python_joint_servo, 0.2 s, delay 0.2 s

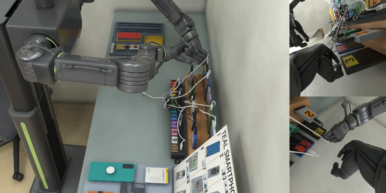R joints 94 11 -117 104 -3 -64 31, 581 83 257, 96 -19 -22, 19 98 -2, 9, tips 14 24 90, 15 55 91, 5 36 63, -8 34 56, -18 33 50. L joints 89 47 -122 79 25 27 -9, 641 173 167, 82 -28 -49, 28 96 -8, 2, tips 13 -28 91, 15 -47 93, 5 -37 53, -8 -36 48, -19 -35 43. Torso joints 791. Base. Camera 492 -991 1109, -7 70 -71, 99 11 0
right.servo_j([1.645, 0.191, -2.034, 1.813, -0.048, -1.112, 0.541])
right.gripper.move(0.009)
right.move_thumb(0.014, 0.024, 0.090)
right.move_index(0.015, 0.055, 0.091)
right.move_middle(0.005, 0.036, 0.063)
right.move_ring(-0.008, 0.034, 0.056)
right.move_little(-0.018, 0.033, 0.050)
left.servo_j([1.548, 0.816, -2.121, 1.382, 0.443, 0.478, -0.165])
left.gripper.move(0.002)
left.move_thumb(0.013, -0.028, 0.091)
left.move_index(0.015, -0.047, 0.093)
left.move_middle(0.005, -0.037, 0.053)
left.move_ring(-0.008, -0.036, 0.048)
left.move_little(-0.019, -0.035, 0.043)
torso.move(0.791)
base.move(0.000, 0.000, 0.000)

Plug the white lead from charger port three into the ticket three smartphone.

right.gripper.move(0.008)
right.move_thumb(0.014, 0.024, 0.091)
right.move_index(0.014, 0.054, 0.091)
right.move_middle(0.005, 0.037, 0.062)
right.move_ring(-0.008, 0.034, 0.055)
right.move_little(-0.018, 0.033, 0.049)
left.servo_j([1.549, 0.815, -2.122, 1.381, 0.443, 0.479, -0.164])
left.gripper.move(0.000)
left.move_thumb(0.015, -0.035, 0.088)
left.move_index(0.017, -0.040, 0.089)
left.move_little(-0.018, -0.035, 0.043)
